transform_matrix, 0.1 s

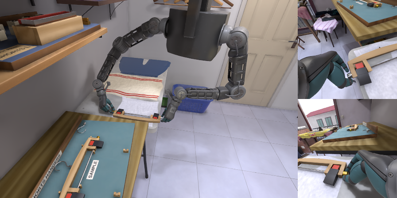R 403 -374 755, -22 63 -74, 95 32 -1, 3, tips 15 34 124, 16 60 126, 7 45 63, -10 43 56. L 279 -41 753, -16 -51 -85, -88 -33 36, 12, tips 15 -28 124, 15 -66 125, 7 -43 74, -10 -40 66. Base. Camera 1095 288 1500, -73 -39 -56, -50 87 4
right matrix: -0.234 0.947 -0.222 0.403 0.706 0.322 0.631 -0.374 0.669 -0.009 -0.743 0.755; gripper: 0.003; thumb: 0.015 0.034 0.124; index: 0.016 0.060 0.126; middle: 0.007 0.045 0.063; ring: -0.010 0.043 0.056
left matrix: 0.458 -0.875 -0.155 0.279 -0.798 -0.328 -0.506 -0.041 0.392 0.356 -0.848 0.753; gripper: 0.012; thumb: 0.015 -0.028 0.124; index: 0.015 -0.066 0.125; middle: 0.007 -0.043 0.074; ring: -0.010 -0.040 0.066
base: 0.000 0.000 0.000

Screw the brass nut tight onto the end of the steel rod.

right matrix: -0.233 0.947 -0.222 0.403 0.706 0.322 0.631 -0.374 0.669 -0.010 -0.743 0.756; gripper: 0.000; thumb: 0.017 0.046 0.121; index: 0.017 0.048 0.122
left matrix: 0.587 -0.683 -0.434 0.279 -0.749 -0.256 -0.611 -0.040 0.306 0.684 -0.662 0.751; gripper: 0.011
